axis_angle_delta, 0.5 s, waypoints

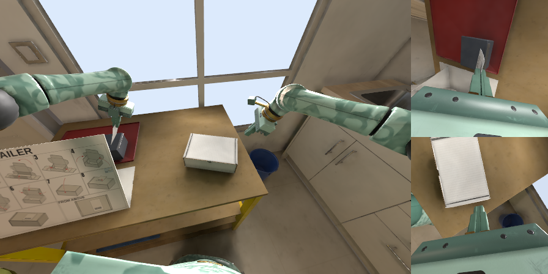R 581 -123 969, 14 40 -91, 99 -4 13, 0. L 549 446 989, -11 43 -90, 18 -88 -44, 0. Base. Camera 142 10 1386, 68 8 -73, 11 -99 0

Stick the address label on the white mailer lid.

right position: 0.0 0.0 0.0
left position: -1.9 -14.9 1.3; rotation: -0.31 -0.01 -0.95 34.1; gripper: 0.0
base: 0.0 0.0 0.0
